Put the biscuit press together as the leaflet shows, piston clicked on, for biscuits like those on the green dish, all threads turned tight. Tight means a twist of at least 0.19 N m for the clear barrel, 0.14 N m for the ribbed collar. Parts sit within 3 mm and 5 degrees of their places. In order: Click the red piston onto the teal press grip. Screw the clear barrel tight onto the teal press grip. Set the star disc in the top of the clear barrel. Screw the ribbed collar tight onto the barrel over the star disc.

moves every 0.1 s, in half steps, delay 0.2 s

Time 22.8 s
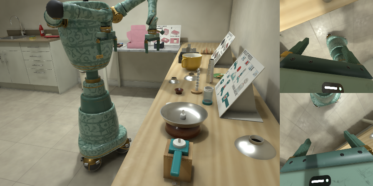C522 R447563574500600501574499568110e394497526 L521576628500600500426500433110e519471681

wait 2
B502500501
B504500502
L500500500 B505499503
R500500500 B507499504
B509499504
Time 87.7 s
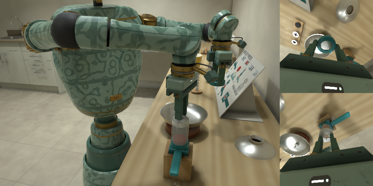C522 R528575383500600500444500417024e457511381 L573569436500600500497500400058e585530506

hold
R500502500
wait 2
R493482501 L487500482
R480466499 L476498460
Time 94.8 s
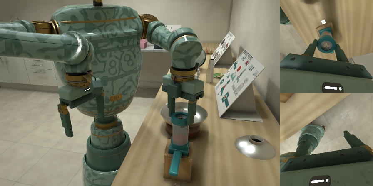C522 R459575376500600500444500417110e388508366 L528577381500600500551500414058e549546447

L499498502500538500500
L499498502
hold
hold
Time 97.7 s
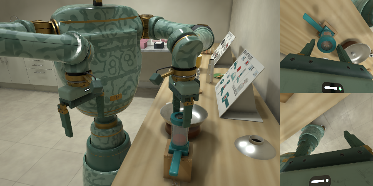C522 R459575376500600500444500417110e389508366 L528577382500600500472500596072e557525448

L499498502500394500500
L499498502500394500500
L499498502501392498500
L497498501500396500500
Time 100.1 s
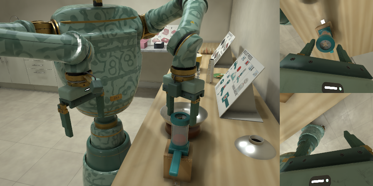C522 R459575376500600500444500417110e388508366 L528577382500600500565500424072e546494446

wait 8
L501500498
hold
hold
L500500500500526500500
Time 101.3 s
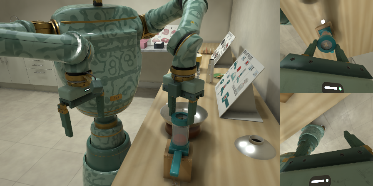C522 R459575376500600500444500417110e388508366 L528577382500600500565500424058e546494446

L500500500500554500500
L500500500500580500500e516518504
L499502502500596500500
L501502503500602500500
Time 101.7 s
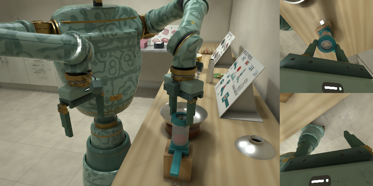C522 R459575376500600500444500417110e388508366 L527577381500600500543500410058e548497446

L501502503500604500500
L502502501502606501500
L501502503502606501500
L501502503500604500500e512526502
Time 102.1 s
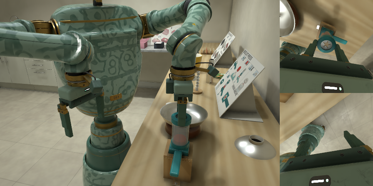C522 R459575376500600500444500417110e388508366 L527577381500600499467500406058e553503447

L501502503501606498500
L502502501501606498500
L504502502501606498500
L504502502501604498500
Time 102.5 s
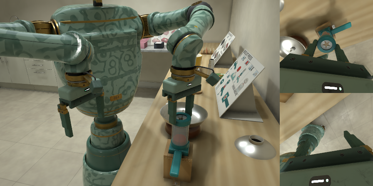C522 R459575376500600500444500417110e388508366 L527577382499600499410499457058e556510447

L504502502501606498500
L504502502501604498500
L502502501499606497500
L503502499498608499500
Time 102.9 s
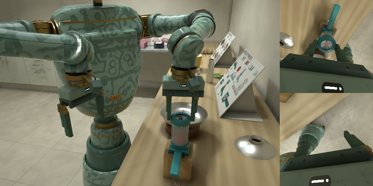C522 R459575376500600500444500417110e388508366 L528577382499600500406499533058e557516448

L503502499498608499500
L500502500498606499500
L500502500498604499500
L500502500498606499500
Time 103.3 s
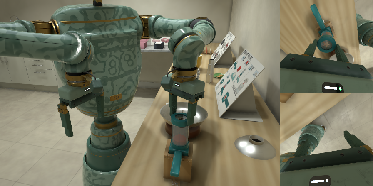C522 R459575376500600500444500417110e388508366 L528577382499600500458499591058e557522448

L500502500498606499500
L498504499499608502500
L498504499499606502500
L500504500499606502500
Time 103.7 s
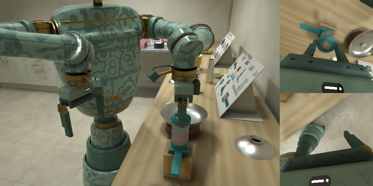C522 R459575376500600500444500417110e388508366 L528577382500600500534500594058e556528448

L499504502499606502500
L497504501499608502500
L497504501499608502500
L497504501499606502500
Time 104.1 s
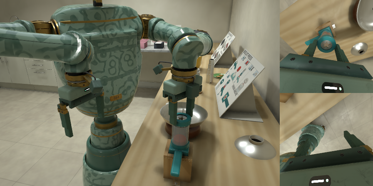C522 R459575376500600500444500417110e388508366 L528577381500600500591500542058e555533447

L497504501499606502500
L497504501501606503500
L497504501502606501500
L496504503502606501500
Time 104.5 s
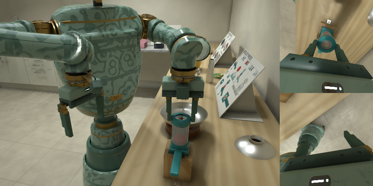C522 R459575376500600500444500417110e388508366 L528577381500600499593500464058e553539447

L496504503501604503500
L496504503501586503500
L496504503502568501500
L496504503502538501500
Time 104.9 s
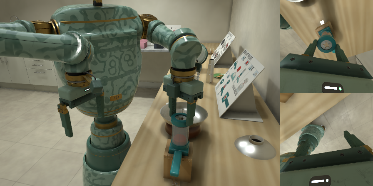C522 R459575376500600500444500417110e388508366 L528577381500600499550499413058e551542447

L497504501502514501500
hold
hold
L499504502502500501514
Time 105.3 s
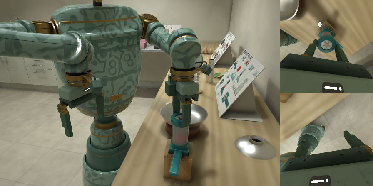C522 R459575376500600500444500417110e388508366 L528577381500600499521499402058e547549447

hold
hold
hold
L497498501500496500500
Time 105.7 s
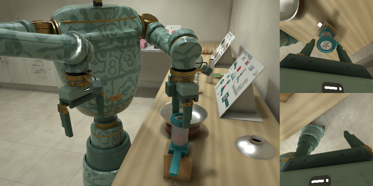C522 R459575376500600500444500417110e388508366 L528578382500600499521500402072e546549447

L498498499501474498500
L500498500501450498500e504492500
L500498500500428500500
L499500502500414500500
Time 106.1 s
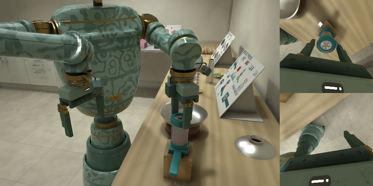C522 R459575376500600500444500417110e388508366 L528578381500600500533500406072e547548446

L502498501500406500500
L502498501500408500500
L502498501500420500500
L499500502500436500500
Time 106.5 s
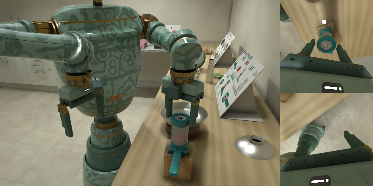C522 R459575376500600500444500417110e388508366 L528578381500600500583500444072e550543447

L499500502500464500500
L500498500500488500500
L500498500
L499498502500500500477
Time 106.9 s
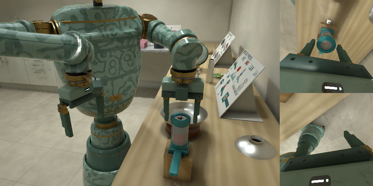C522 R459575376500600500444500417110e388508366 L528578381500600500598500479072e552541447

hold
hold
hold
hold
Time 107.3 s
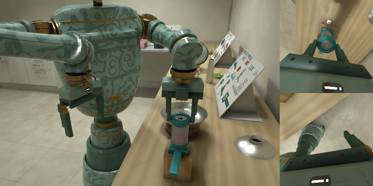C522 R459575376500600500444500417110e388508366 L528578381500600500598500480059e552541447

hold
L500500500498504499500
L500500500500516500500
L502500501500528500500
L502500501500534500500e491514500
L500500500500536500500
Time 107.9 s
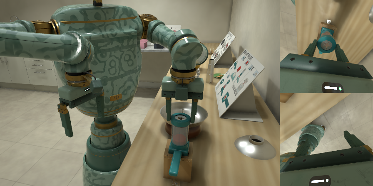C522 R459575376500600500444500417110e388508366 L528578381500600500597500475059e551541447

L500500500498536499500
L501500503498536499500
L501500503500524500500
hold
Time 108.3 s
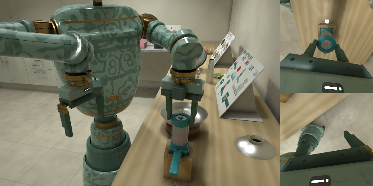C522 R459575376500600500444500417110e388508366 L528578381500600500587500450059e550544447

hold
L500500500500502500515
hold
hold
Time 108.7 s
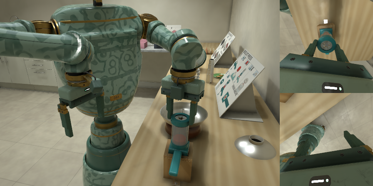C522 R459575376500600500444500417110e389508366 L528578381500600500583500445060e550544447

hold
L499496502500502500537
L499480502
L502462505
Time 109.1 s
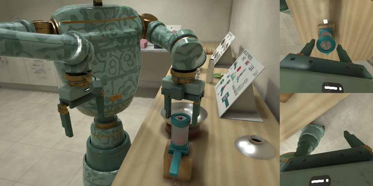C522 R459575376500600500444500417110e389508366 L528578381500600500583500444087e550544447

L504452527e539452512
L505450550
L509460573
L511472585
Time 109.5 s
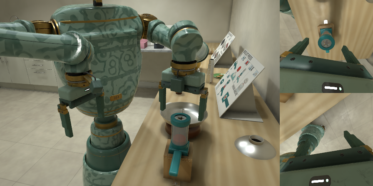C522 R459575376500600500444500417110e388508366 L528570385500600499583500444110e557536450

L510480584
L507484576
L504488556
L503492538
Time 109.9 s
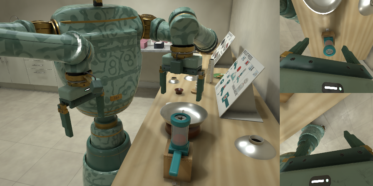C522 R459575376500600500444500417110e388508366 L530565400500600499582499443110e567532458

L501494519
L501498507
hold
hold
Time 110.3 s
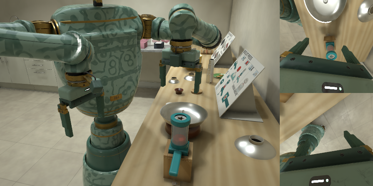C522 R459575376500600500444500417110e388508366 L531563409500600499582500443110e572530464

hold
hold
hold
hold
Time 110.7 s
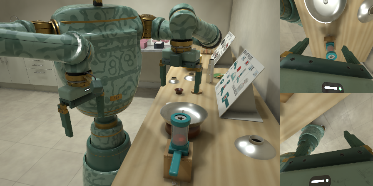C522 R459575376500600500444500417110e388508366 L531563409500600500583500444110e572530464

hold
hold
hold
hold
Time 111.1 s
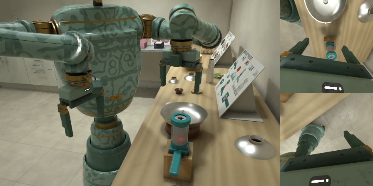C522 R459575376500600500444500417110e388508366 L531563409500600500583500444110e572530464

done
